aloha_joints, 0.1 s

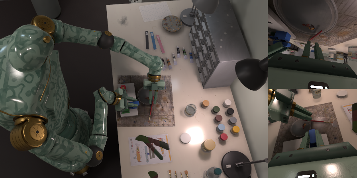R joints 50 13 -82 104 24 -106 -67, 495 15 66, 79 5 -61, 7 -100 0, 21. L joints 69 13 -69 42 132 -76 116, 595 28 45, -7 -74 -67, 100 -9 0, 15. Torso joints 286. Base. Camera 422 -522 1354, 5 43 -90, 100 -6 3
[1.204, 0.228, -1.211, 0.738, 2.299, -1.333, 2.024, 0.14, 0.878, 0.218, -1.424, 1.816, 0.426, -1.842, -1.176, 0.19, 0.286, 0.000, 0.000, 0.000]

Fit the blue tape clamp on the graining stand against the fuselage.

[1.204, 0.228, -1.211, 0.737, 2.299, -1.334, 2.024, 0.14, 0.877, 0.218, -1.435, 1.799, 0.412, -1.822, -1.173, 0.00, 0.286, 0.000, 0.000, 0.000]
